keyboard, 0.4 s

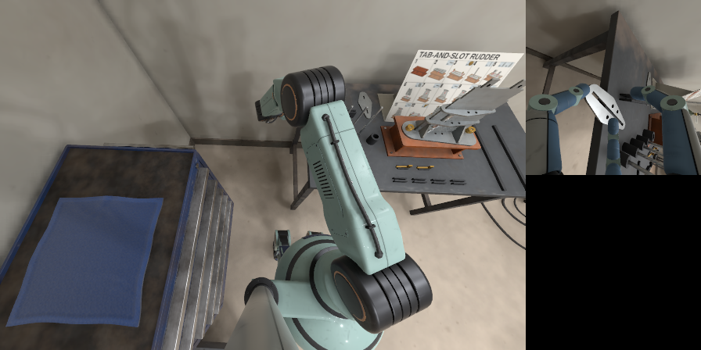R 172 678 616, 65 55 53, 75 -57 -33, 65, tips 0 -47 147, 32 18 146, -33 19 147. Base. Camera 1500, 0 93 37, 100 0 0

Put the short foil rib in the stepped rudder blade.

> a9 f29 s35 k8 q7 l28 x34 thumb 0 15 0 index -11 -6 0 middle 11 -7 0
